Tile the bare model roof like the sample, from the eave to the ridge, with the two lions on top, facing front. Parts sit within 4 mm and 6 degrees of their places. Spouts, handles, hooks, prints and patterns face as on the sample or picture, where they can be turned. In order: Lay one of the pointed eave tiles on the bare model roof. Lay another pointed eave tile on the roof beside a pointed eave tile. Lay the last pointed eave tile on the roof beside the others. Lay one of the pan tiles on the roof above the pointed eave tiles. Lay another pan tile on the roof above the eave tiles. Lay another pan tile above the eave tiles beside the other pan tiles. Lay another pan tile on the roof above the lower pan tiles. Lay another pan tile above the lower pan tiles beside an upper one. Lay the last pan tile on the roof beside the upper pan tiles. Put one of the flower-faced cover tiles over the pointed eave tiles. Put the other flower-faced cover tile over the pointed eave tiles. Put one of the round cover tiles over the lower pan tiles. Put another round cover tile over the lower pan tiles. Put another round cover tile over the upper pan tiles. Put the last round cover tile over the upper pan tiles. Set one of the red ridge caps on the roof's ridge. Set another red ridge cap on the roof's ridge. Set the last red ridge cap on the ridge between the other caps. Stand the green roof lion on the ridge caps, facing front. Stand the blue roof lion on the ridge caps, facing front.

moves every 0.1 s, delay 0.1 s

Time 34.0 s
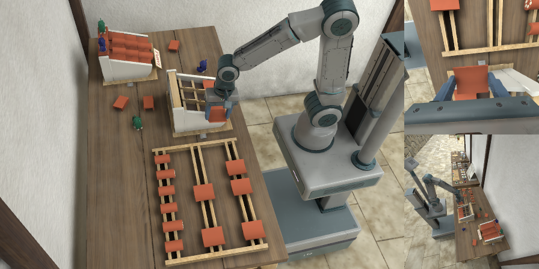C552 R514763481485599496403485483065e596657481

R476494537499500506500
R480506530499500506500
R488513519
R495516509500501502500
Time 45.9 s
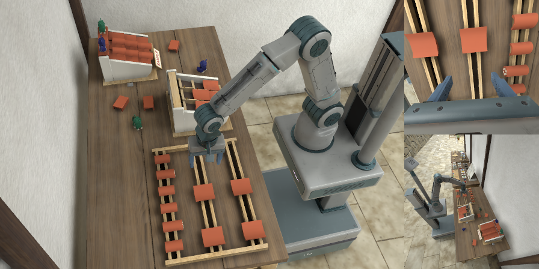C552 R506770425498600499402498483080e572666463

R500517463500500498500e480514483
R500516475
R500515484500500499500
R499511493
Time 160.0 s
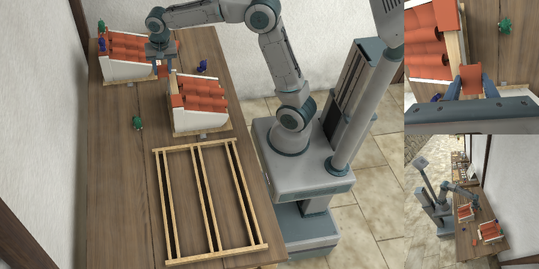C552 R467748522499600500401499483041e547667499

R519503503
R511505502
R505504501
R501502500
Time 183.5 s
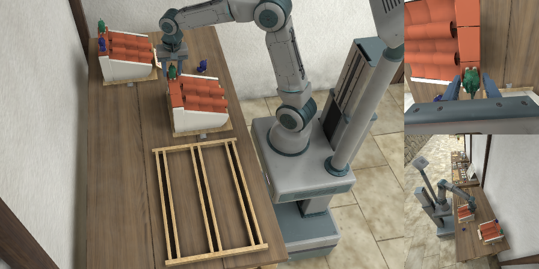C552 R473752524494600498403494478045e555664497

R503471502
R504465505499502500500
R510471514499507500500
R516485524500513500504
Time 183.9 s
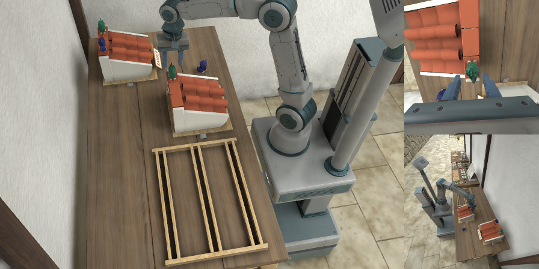C552 R476739526494600497402493482045e558662495

R517499528500517500500
R516507526500518500500
R515513524500518500500
R515515523500518500500
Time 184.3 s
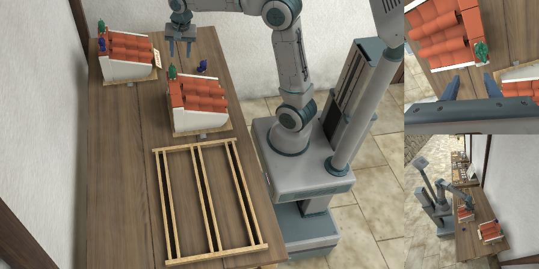C552 R482740537493600499400493504049e560662496

R514516523500518500500
R514517522500518500500
R514518522501518500500
R514518522501518500500
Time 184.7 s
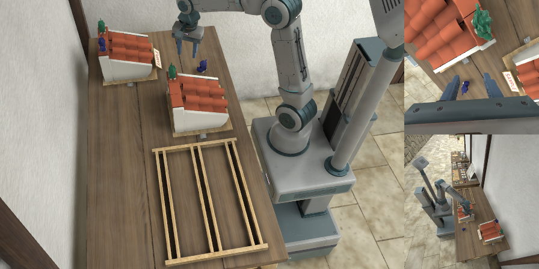C552 R488747546493600500405493531049e560662498

R513519521500518500500
R513519521500518500500
R513519521500519500500
R513519521500518500500
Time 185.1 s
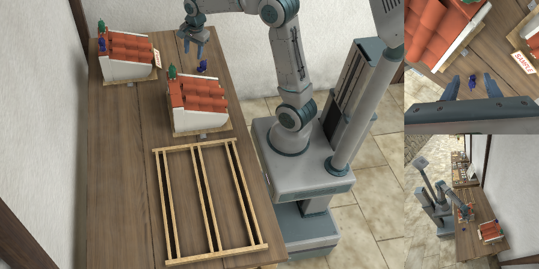C552 R493755555493600502417493555049e559663501

R512520521500518500500
R512520520501518500500
R511519517501516500500
R510518515500514500500e497505512
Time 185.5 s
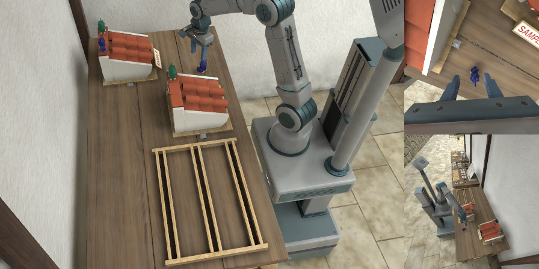C552 R498764564494600504434493575049e556665505

R508516514500510500500
R507514511500506500500
R504510506
R501506503
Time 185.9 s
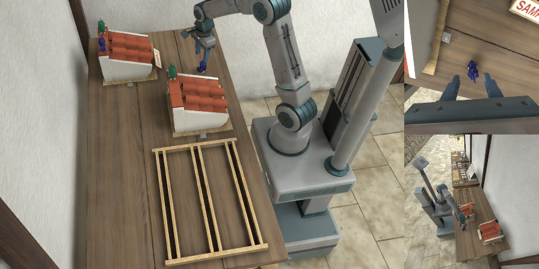C552 R501770570495600505444493583049e555667510

hold
R500500500
hold
R500500500
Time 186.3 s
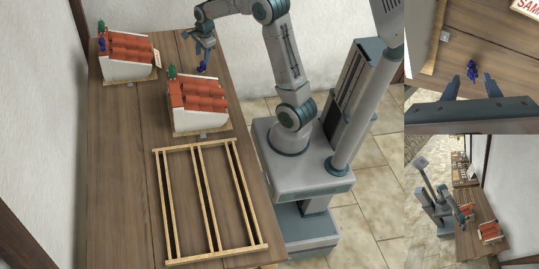C552 R502771570494600505444493583049e554668510

R500502500
R500509501
R500517502501501500500
R500527503
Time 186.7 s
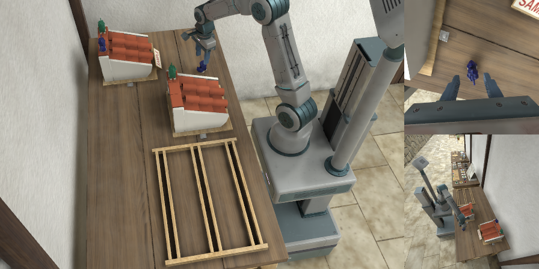C552 R502775571494600505445493583049e553669512

R499532502
R499530502
R499524501
R500515500
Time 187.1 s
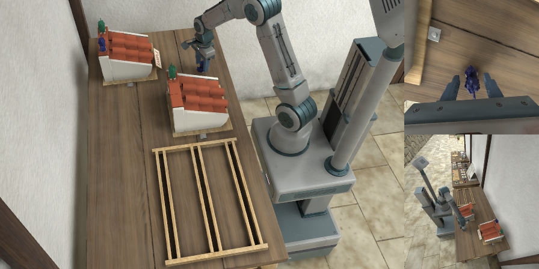C552 R501786571495600505445492583049e549672515

R500508500
hold
hold
R500499500500500500470
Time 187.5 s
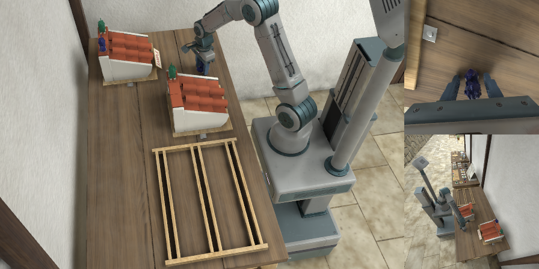C552 R501789571495600506445492583049e547674517

hold
hold
R500500500
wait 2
R500491500
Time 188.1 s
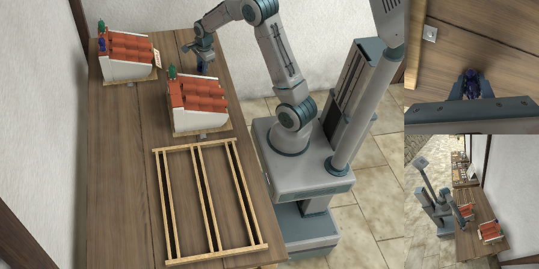C552 R501789571495600506445492583029e547674517

R500481499
R499470496500497500500
R498462493500493500500
R496455487500489500500
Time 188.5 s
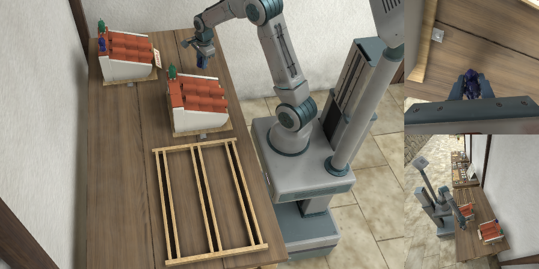C552 R501778570494600505441492580029e552670512

R494453481500486499500
R492455474500484499500
R491458469500484500500
R490462465500484500500
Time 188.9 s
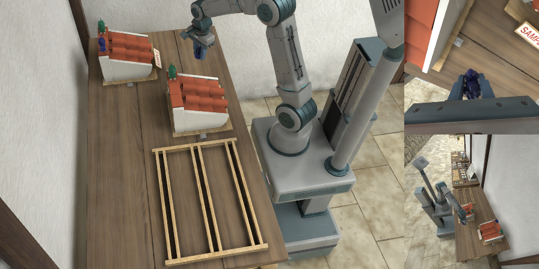C552 R498761561494600505427492568029e557665504

R489466461500484500500
R487471458500484500500
R488473456499484500500
R487476455499484500500
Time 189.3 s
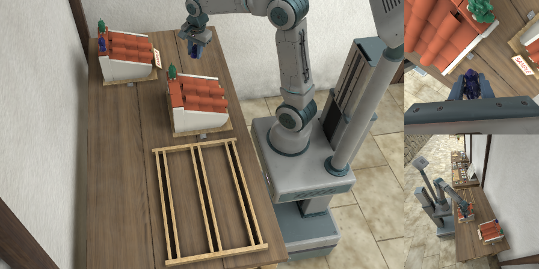C552 R494747544493600504413492549029e564660494

R486479453500484500500
R486483452500485500500
R486486451500484500500
R486489450500484500500
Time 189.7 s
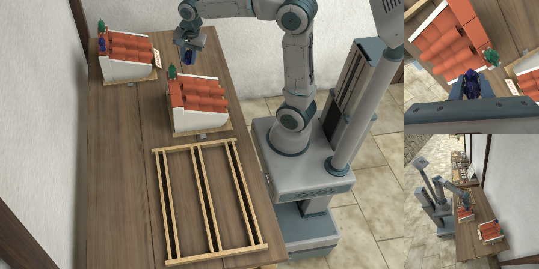C552 R488738524492600502404492527029e569658487

R485493450500484500500
R485500450499484500500
R486507452499485500500
R489516460500487500500
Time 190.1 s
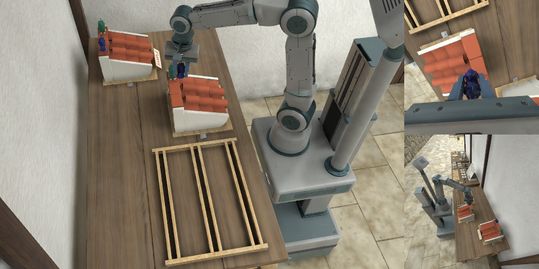C552 R482737503492600500400492504029e570658483

R492522471500490500500
R495523483500494500500
R498519493500497500500
R500513498
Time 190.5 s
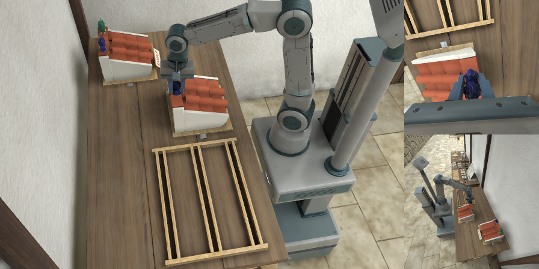C552 R479746492492600500401492491029e567658482

R500507500
R500503500
hold
hold
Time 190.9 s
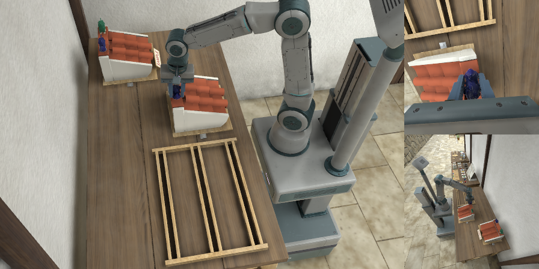C552 R479748491492600499401492491029e565659482

hold
R500503501500499499500e499501505
R501507501501497499500
R500508501501498499500
R500508499
